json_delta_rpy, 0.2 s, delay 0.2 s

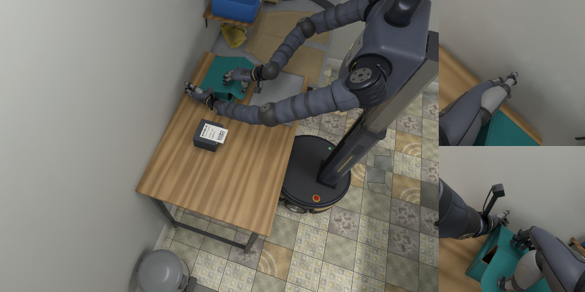R 551 95 138, 29 1 -96, 96 4 29, 70, tips 15 5 124, 21 89 126, 4 90 125, -12 90 121, -27 92 108. L 740 95 89, 43 -90 -13, -85 -44 28, 0, tips 64 -96 80, 23 -81 105, 5 -84 111, -13 -79 106, -32 -69 91. Base. Camera 258 923 1217, 19 -42 -89, -92 -39 -1

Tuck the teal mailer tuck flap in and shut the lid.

{"right": {"position": {"x": 4.4, "y": 0.1, "z": 0.7}, "rotation": {"roll": 0.3, "pitch": -1.2, "yaw": 0.0}, "grip": 0.69}}
